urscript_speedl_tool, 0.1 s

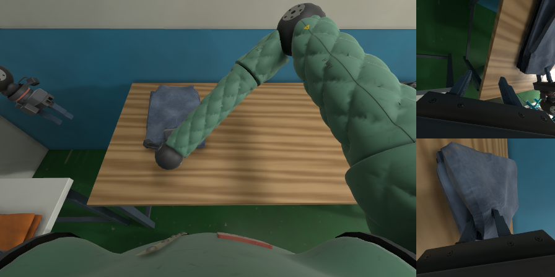R -139 605 448, -9 56 82, -6 -83 56, 35. L -562 519 459, 43 90 0, 90 -43 -1, 61. Base. Head 0 54. Camera 1492, 0 82 58, 100 -1 0

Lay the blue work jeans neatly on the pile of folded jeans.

speedl(in_tool([-0.003, -0.013, -0.038, 0.00, 0.00, 0.00]), a=5) # right
rq_move(145) # right
speedl(in_tool([0.000, 0.000, 0.000, 0.00, 0.00, 0.00]), a=5) # left
rq_move(113) # left
set_base([0.000, 0.000, 0.00])
set_head([0.00, 0.00])
